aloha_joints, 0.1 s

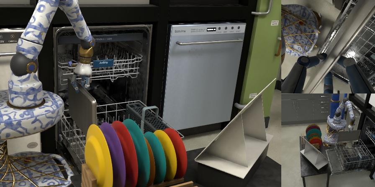R joints -22 22 3 125 4 40 23, 354 154 593, -15 0 -99, 99 -1 -15, 0, tips 0 -11 146, 5 4 145, -5 4 145. Torso joints 239. Base. Camera -203 -1510 1264, 45 82 -36, 89 -46 6
[-0.388, 0.390, 0.055, 2.189, 0.063, 0.697, 0.398, 0.00, 0.000, -0.011, 0.146, 0.005, 0.004, 0.145, -0.005, 0.004, 0.145, 0.239, 0.000, 0.000, 0.000]

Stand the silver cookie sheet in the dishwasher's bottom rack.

[-0.431, 0.472, 0.056, 2.231, 0.058, 0.537, 0.448, 0.28, 0.000, 0.019, 0.125, -0.027, -0.016, 0.113, 0.028, -0.016, 0.111, 0.239, 0.000, 0.000, 0.000]
